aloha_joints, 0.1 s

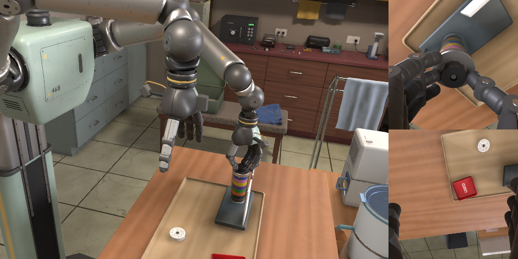R joints 137 20 -132 83 -75 46 52, 587 -203 383, 0 0 -100, 0 100 0, 126, tips 0 -75 145, 23 74 147, 0 74 147, -23 74 147. L joints 111 8 -139 64 -54 37 -162, 674 148 165, 1 0 -100, -67 -74 0, 29, tips 0 24 145, 23 -22 146, 0 -22 147, -23 -23 146. Torso joints 816. Base. Camera 830 -825 760, -29 85 -44, 94 35 6
[1.931, 0.132, -2.427, 1.119, -0.946, 0.651, -2.828, 0.23, 0.000, 0.024, 0.145, 0.023, -0.022, 0.146, 0.000, -0.022, 0.147, -0.023, -0.023, 0.146, 2.398, 0.357, -2.309, 1.452, -1.305, 0.796, 0.911, 1.00, 0.000, -0.075, 0.145, 0.023, 0.074, 0.147, 0.000, 0.074, 0.147, -0.023, 0.074, 0.147, 0.816, 0.000, 0.000, 0.000]

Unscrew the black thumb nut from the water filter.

[1.904, 0.144, -2.364, 1.090, -1.021, 0.617, -2.603, 0.10, 0.000, 0.013, 0.141, 0.023, -0.016, 0.145, 0.000, -0.016, 0.145, -0.023, -0.017, 0.145, 2.398, 0.357, -2.310, 1.452, -1.304, 0.796, 0.910, 1.00, 0.000, -0.075, 0.145, 0.023, 0.074, 0.147, 0.000, 0.074, 0.147, -0.023, 0.074, 0.147, 0.816, 0.000, 0.000, 0.000]
